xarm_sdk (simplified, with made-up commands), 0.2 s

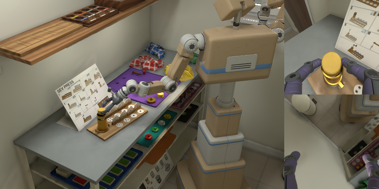R 360 -389 327, 0 0 -100, 0 100 0, 126, tips 0 -74 146, 0 74 147. L -59 834 168, 3 79 -61, 100 -4 0, 38, tips 0 27 146, 0 -27 147. Base. Camera -1690 902 1285, 83 -16 -53, -19 -98 0
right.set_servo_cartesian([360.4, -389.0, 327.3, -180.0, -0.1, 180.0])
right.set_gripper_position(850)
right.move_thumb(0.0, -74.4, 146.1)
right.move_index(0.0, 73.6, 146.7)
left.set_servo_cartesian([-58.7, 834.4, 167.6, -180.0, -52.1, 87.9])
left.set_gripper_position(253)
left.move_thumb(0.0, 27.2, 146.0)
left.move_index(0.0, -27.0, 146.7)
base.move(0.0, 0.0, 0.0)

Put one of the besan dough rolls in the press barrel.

right.set_servo_cartesian([360.4, -389.1, 327.3, -180.0, -0.1, 180.0])
left.set_servo_cartesian([-58.4, 836.3, 164.2, -180.0, -52.1, 87.9])
left.set_gripper_position(151)
left.move_thumb(0.0, 23.5, 145.4)
left.move_index(0.0, -21.0, 145.4)
